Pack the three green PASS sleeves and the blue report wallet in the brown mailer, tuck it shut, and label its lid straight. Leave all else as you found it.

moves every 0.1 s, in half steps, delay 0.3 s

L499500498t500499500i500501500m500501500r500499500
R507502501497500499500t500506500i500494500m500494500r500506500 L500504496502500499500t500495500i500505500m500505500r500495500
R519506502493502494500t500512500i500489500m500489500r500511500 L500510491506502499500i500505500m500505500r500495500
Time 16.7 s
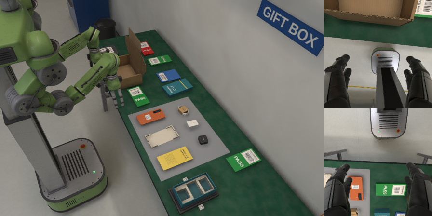C547 R447749497500600500450500586126t518426647i518574647m482574647r482426647e393715450 L414751557500600500550500414126t518574647i518426647m482426647r482574647e345715535

R539514504490502493500t500511500i500489500m500489500r500511500 L503518483513504499500t500498500i500501500m500501500r500499500
R564522501490502493500i500497500m500497500r500503500 L506526475517506499500t500490503i500515504m500515504r500485504
R584528492t500506502i500488502m500488502r500512502 L506524475517504499500t500499500i500501500m500501500r500499500
R595528483502502499500t500496500i500498500m500498500r500502500 L504520480513504500500t500494501i500512502m500512502r500488502
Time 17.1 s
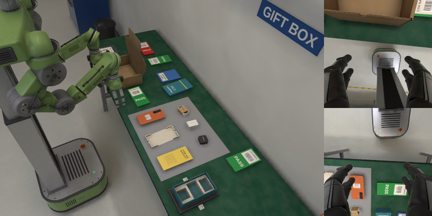C547 R450750497503600497450504587113t518435647i518565647m482565647r482435647e395715451 L414753555500600503550503413122t518569647i518431647m482431647r482569647e344717535

R597526477508500503500t500499499i500498499m500498499r500502499e558512522 L503512488509502500500t500485502i500524502m500524502r500476502
R592524475511498504500t500501498e559502515 L499504494t500503499i500495498m500495498r500505498
R573520478510498502500t500512501i500484501m500484501r500516501
R550512484506498499500t500525500i500464498m500464498r500536498
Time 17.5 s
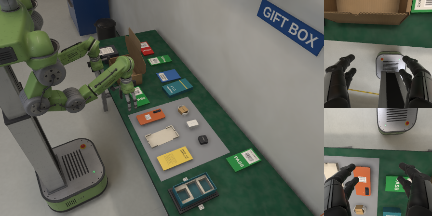C547 R469757496503600494452506587104t518438648i518558648m482558648r482442648e405718458 L416758551501599515547513412106t518563648i518441649m482441649r482559649e343722535

R524506491504498498500t500498500i500504499m500504499r500496499 Li500493498m500493498r500507498
R507502497
hold
Rt500496499
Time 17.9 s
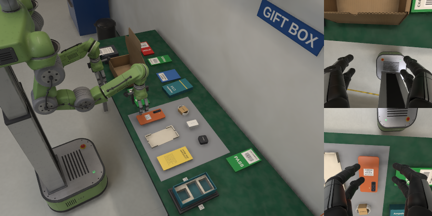C547 R484761492499600500450500587065t518456648i518536647m482536647r482464647e416719461 L416758551501599516547514413118t518567647i518434647m482434647r482566647e343722535

hold
hold
hold
R496498500
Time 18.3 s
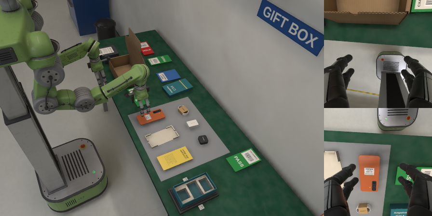C547 R484761492500600500450500587101t518441647i518558646m482558646r482442646e417719461 L416758551501599516547513413119t518568647i518433647m482433647r482567647e343722535

hold
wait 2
R500496500 L498498501
R500486500e503488501 L498488501e498484501
R497470499e500472500 L497470499e498466501
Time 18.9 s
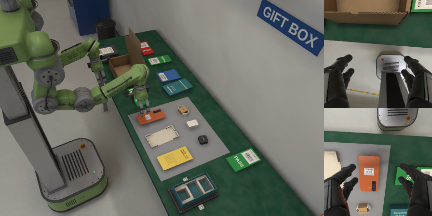C547 R484761492500600500450500587101t518441647i518558646m482558646r482442646e417719461 L416758551501599516547513413119t518568647i518433647m482433647r482567647e343722535

R497456499e500458500 L497456499e500456500
R497452499e501454502 L497452499e500454500
R497456499e501456502 L499456498e500456500
R499468498e500464500 L500468500e500466500
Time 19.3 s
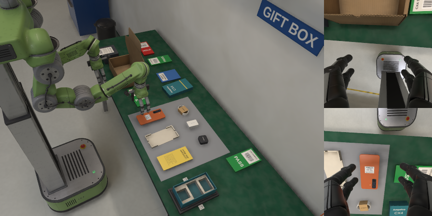C547 R484756492500600500450500587101t518441647i518558646m482558646r482442646e417716461 L416754551501599515547513413119t518568647i518433647m482433647r482567647e343718535

R499484498 L498484501
hold
hold
hold
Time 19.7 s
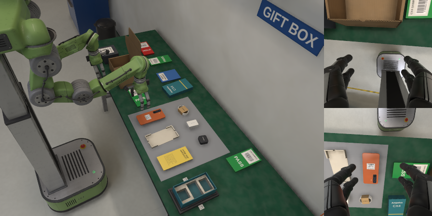C547 R484748492500600500450500587101t518441647i518559646m482559646r482442646e417707461 L416746551501599516547513413119t518568647i518433647m482433647r482567647e343709535

hold
B501499500
B504494499
B509486499
B514479498
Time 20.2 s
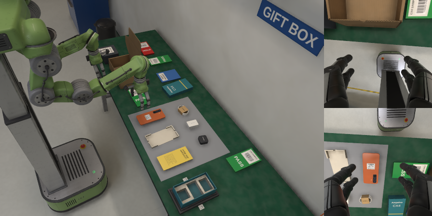C547 R484748492500600500450500587101t518441647i518559646m482559646r482442646e417706461 L416745551501599516547513413119t518568647i518433647m482433647r482567647e343709535

R506504495 B519472497
B523465496
B527459496
B530455496
